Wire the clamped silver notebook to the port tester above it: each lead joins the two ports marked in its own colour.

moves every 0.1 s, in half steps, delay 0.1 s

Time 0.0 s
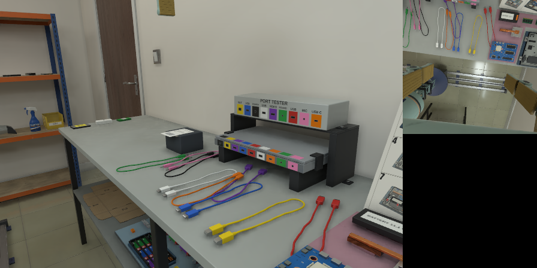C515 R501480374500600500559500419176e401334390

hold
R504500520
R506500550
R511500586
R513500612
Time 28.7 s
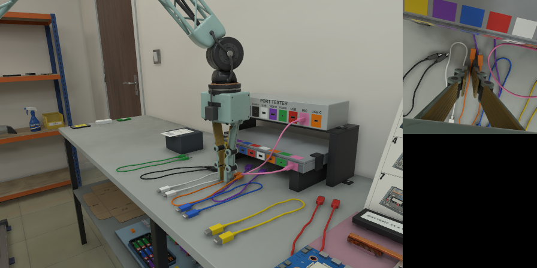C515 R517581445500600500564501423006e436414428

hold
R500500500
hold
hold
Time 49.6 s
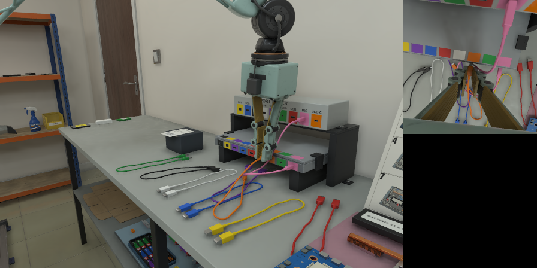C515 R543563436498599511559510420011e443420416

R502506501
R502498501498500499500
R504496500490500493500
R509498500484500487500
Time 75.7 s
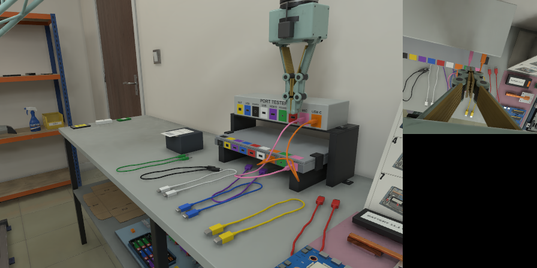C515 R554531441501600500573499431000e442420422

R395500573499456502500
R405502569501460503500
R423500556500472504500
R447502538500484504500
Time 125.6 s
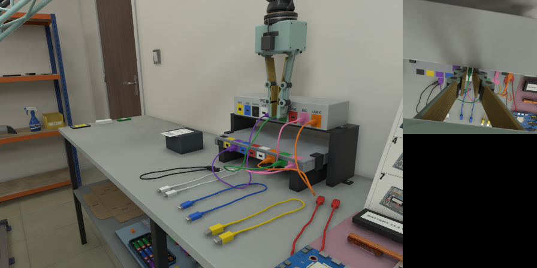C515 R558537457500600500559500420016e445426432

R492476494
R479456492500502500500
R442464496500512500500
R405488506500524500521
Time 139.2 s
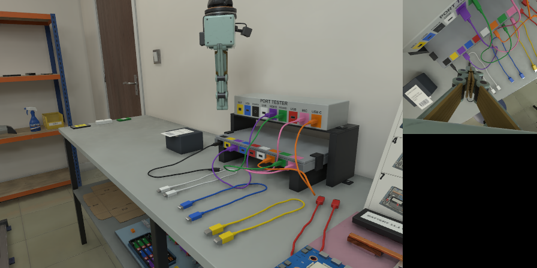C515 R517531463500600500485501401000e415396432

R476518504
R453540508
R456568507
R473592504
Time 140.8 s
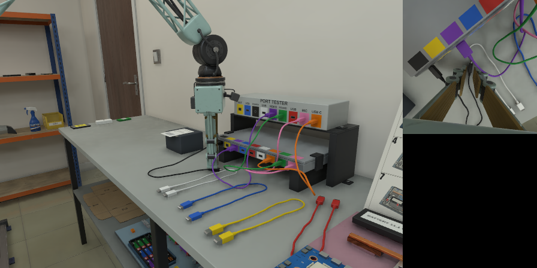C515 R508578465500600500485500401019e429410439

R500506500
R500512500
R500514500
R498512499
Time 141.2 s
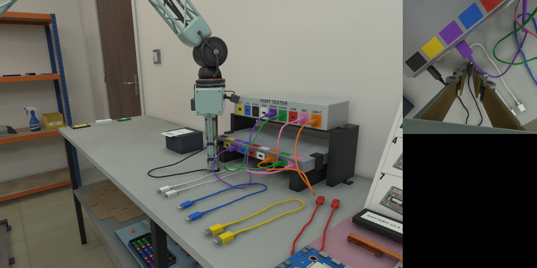C515 R508580465500600500485500401019e430411439

R500508500
hold
R500500500
R500500500500500500481
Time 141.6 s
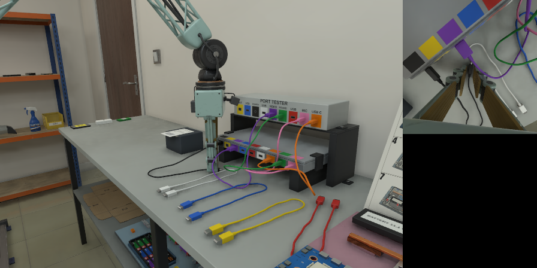C515 R508581465500600500485500401019e430411439

R500500500
hold
hold
hold
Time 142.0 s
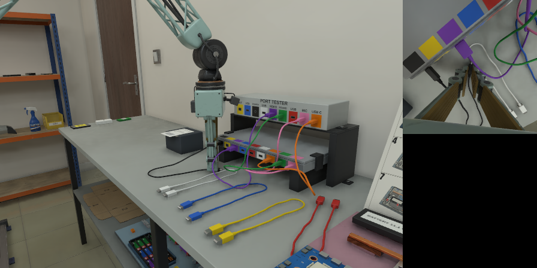C515 R508581465500600500485500401009e430411439

hold
R494474499
R487444498
R488410496
R494396499
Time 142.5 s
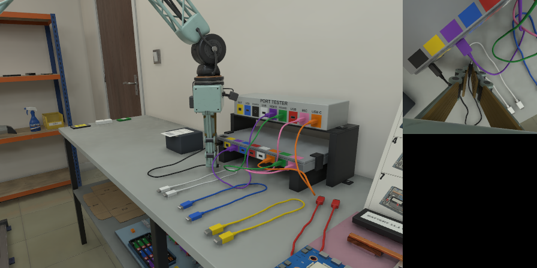C515 R506570464501600500485500401009e423404437

R496382498
R500380500499496502500
R510380503499478502500
R526386511499458502500
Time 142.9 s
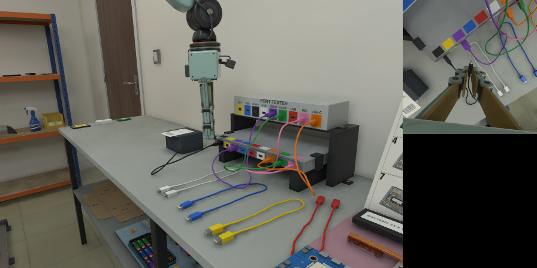C515 R507543464501600500493500400009e411394433

R558420522498440504500
R590458534499428502500
R608492538499428502500
R602506537501436498500
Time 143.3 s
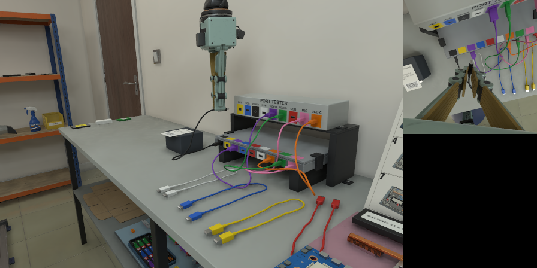C515 R523531470498600499541500409009e421402437

R575522529502456496500
R545532518503478495500
R527528513503492495500
R521518513
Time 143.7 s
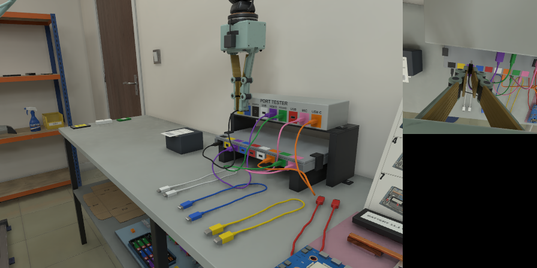C515 R535536475499600500559501419009e430412440

R513510509
hold
hold
hold
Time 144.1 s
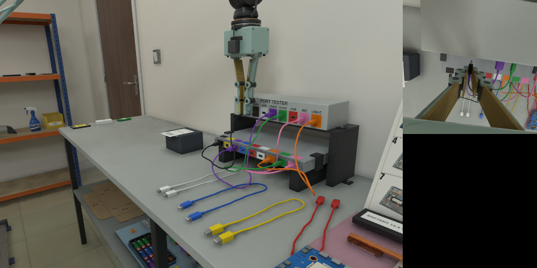C515 R536537476500600500559500420009e431413441

hold
hold
R505498503
R513498506
R513500509
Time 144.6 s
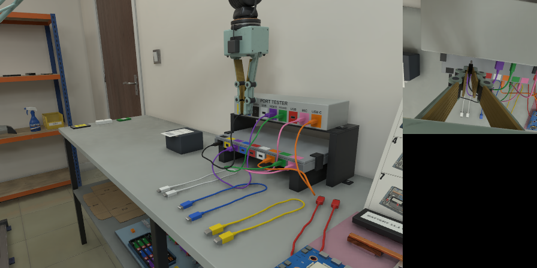C515 R538537477500600500559500420009e432414441

R512500508
R508498506
R506500505
R508502506
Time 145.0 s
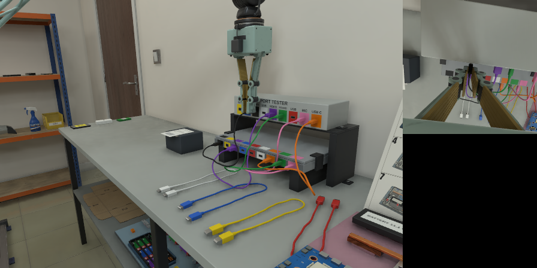C515 R539537478500600500559500420009e434416442

R510502507
R512500508
R513500509
R515500510
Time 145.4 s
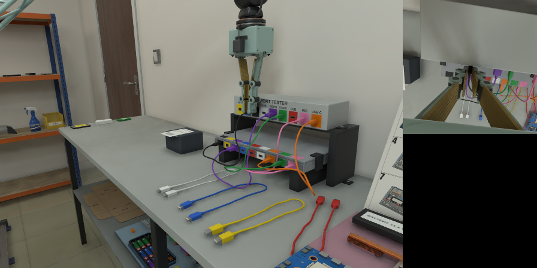C515 R540537479498600500559501420009e435418443

R518500513
hold
R510500507
R504500502
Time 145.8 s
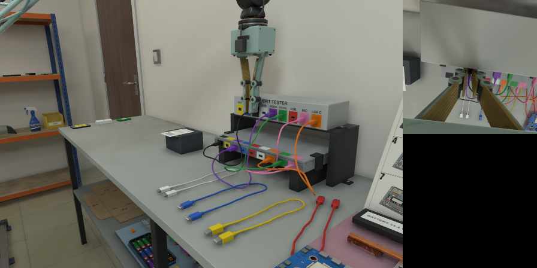C515 R541537480498600499559500420009e436419444

R497500496
R495500497
hold
hold
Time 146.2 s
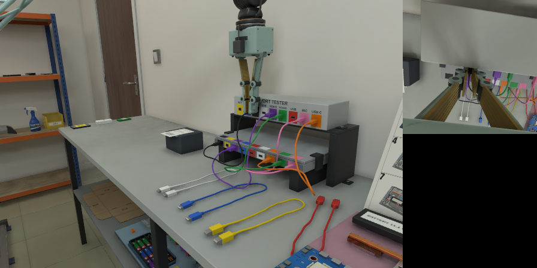C515 R541537480501600501559500419009e434416443

R496500498499498502510
R496500498499498502507
R496500498499500502500
hold
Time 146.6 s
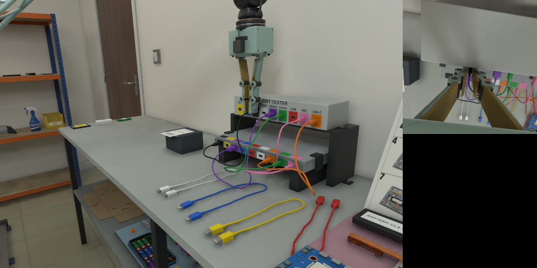C515 R541537480500600500560500420019e434417443

R496486496
R487462489
R474456462500512500500
R462476423500534500500
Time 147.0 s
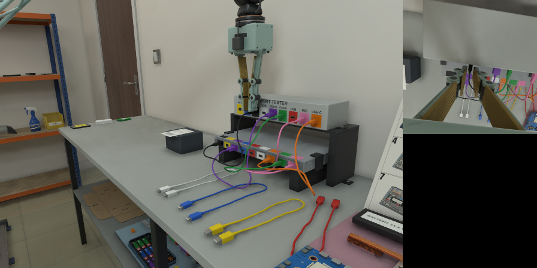C515 R538531476500600500557500418017e431412440

R461494394500556500500
R468498386502574501500
R472500390501584503524
R477500394498588504500
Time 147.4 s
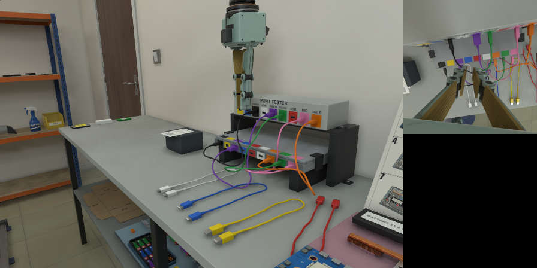C515 R531531455501600501516501401017e423402427

R478500400496588503500
R479502403496586503500
R479502407497586501500
R480502410497588501500
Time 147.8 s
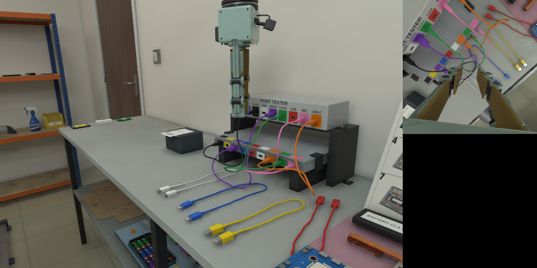C515 R526531431501600501444501417041e419397416

R480500410499588502500
R480502410499586502500
R480508410496586503500
R479516411496586503500
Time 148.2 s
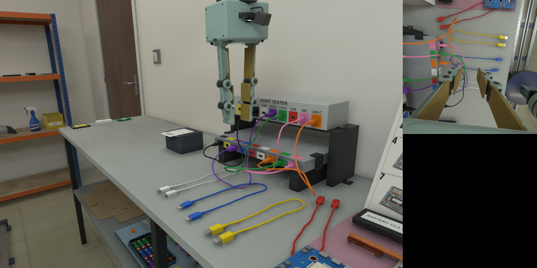C515 R522532413501600501407501463041e416394406

R480530414497586501500
R481542417497586501500
R483558422497586501500
R484572425497586501500
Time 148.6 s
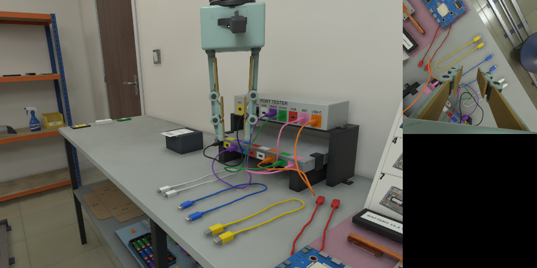C515 R518539394500600501404500529041e417395397

R484580429497584501500
R486580435497576501500
R487568445498556499500
R491550460498532499500
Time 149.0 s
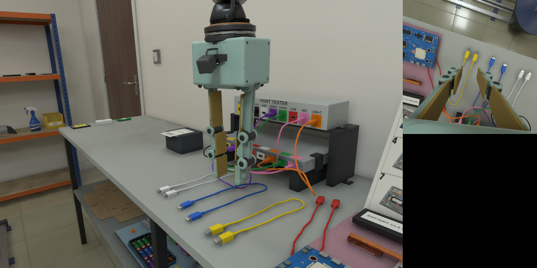C515 R514558378500600501440499580041e423400389

R494528477498514499500
R498510490496504498500
hold
hold
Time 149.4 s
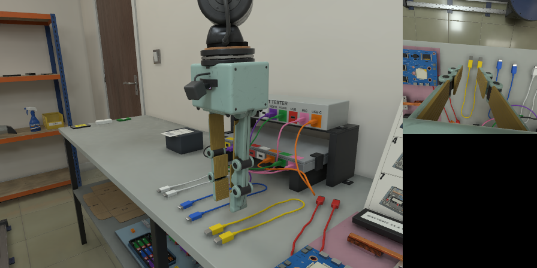C515 R513562374500600501446500584041e424401387

hold
R501530503499500502482
R501562503
R504580502
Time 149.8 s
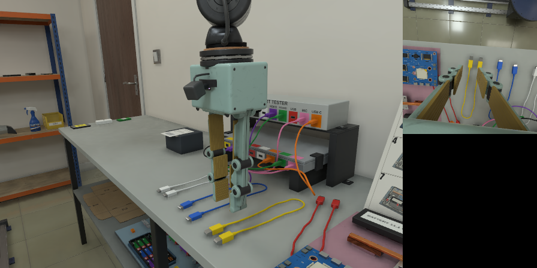C515 R514569375499600500446500584037e428404388

R500572500
R500556500
R500538500
R500516500
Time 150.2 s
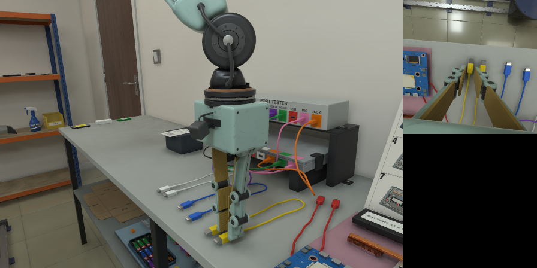C515 R514580375499600500446500584023e434411387

hold
hold
hold
R500504500501500498477
